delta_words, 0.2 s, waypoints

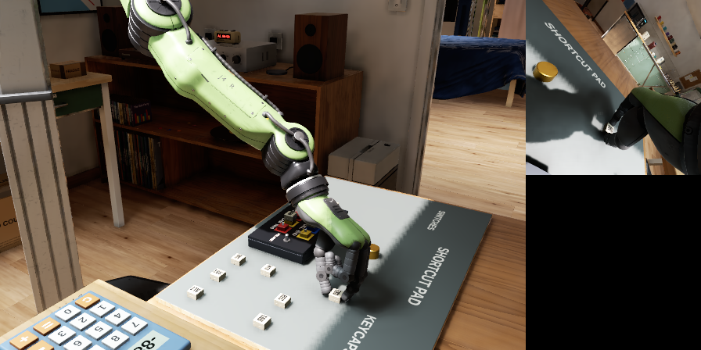R 112 419 585, -11 95 -27, 83 -6 -55, 7, tips 15 31 125, 16 62 126, 6 43 74, -10 40 66. Base. Camera 445, 0 37 93, 100 0 0

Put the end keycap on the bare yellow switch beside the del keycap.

R right 1 down 2 away 1 tipaway 0 close 7t500503500i500496500m500500500r500500500 B500500500
